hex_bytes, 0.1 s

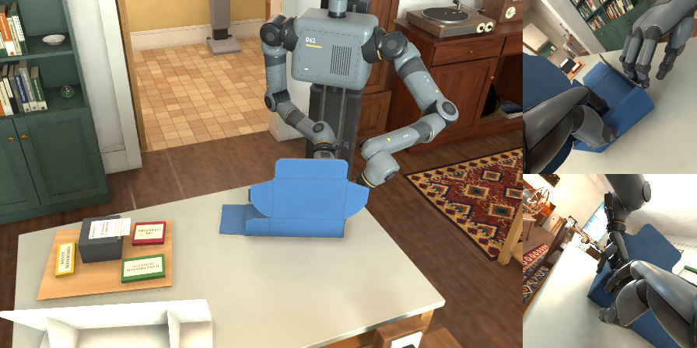R 241 983 1295, -2 84 -53, 0 -53 -84, 31, tips 16 23 124, 26 71 125, 6 71 124, -15 71 121. L 264 980 1169, 1 100 -2, 99 -1 -10, 5, tips 16 -35 123, 24 -57 124, 6 -56 124, -14 -43 56. Base. Camera 1829, 1 58 81, 100 -1 0

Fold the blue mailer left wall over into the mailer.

8067E87EE800800800A17800800800800800800800800800800800800801804815800800800FFF800800800800800800800800800800800800800800800
